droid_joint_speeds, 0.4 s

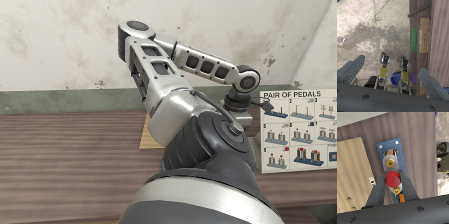R joints 119 39 74 133 75 73 -12, -33 -477 137, 0 0 -100, -32 95 0, 30. L joints 136 21 -113 76 -48 98 -132, 452 108 357, 0 0 -100, 0 -100 0, 110. Torso joints 411. Base. Head -74 32. Camera 64 -87 456, 23 -82 -52, -96 -27 0

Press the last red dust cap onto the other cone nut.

[-0.05, 0.03, 0.05, 0.00, 0.05, 0.02, 0.48, 0.81, 0.00, 0.00, 0.00, 0.00, 0.00, 0.00, 0.00, 0.00, 0.000, 0.000, 0.000, 0.000, 0.00, 0.00]
